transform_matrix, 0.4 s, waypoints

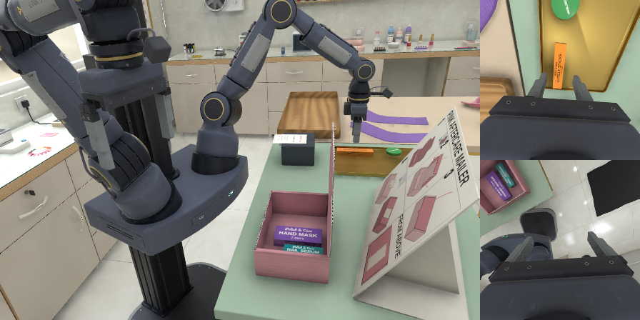R 310 -319 347, 0 0 -100, 0 -100 0, 110. L 422 469 78, 0 0 -100, 34 -94 0, 52. Base. Camera 715 -615 545, -53 72 -45, 83 56 -7
right matrix: 1.000 0.000 -0.002 0.310 0.000 -1.000 0.001 -0.319 -0.002 -0.001 -1.000 0.347; gripper: 0.110
left matrix: 0.941 0.338 0.002 0.422 0.338 -0.941 -0.003 0.469 0.001 0.004 -1.000 0.078; gripper: 0.052
base: 0.000 0.000 0.000

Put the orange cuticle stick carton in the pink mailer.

right matrix: 1.000 0.000 -0.001 0.310 0.000 -1.000 0.001 -0.319 -0.001 -0.001 -1.000 0.348
left matrix: 0.941 0.338 0.002 0.422 0.338 -0.941 -0.003 0.471 0.001 0.003 -1.000 0.022; gripper: 0.044
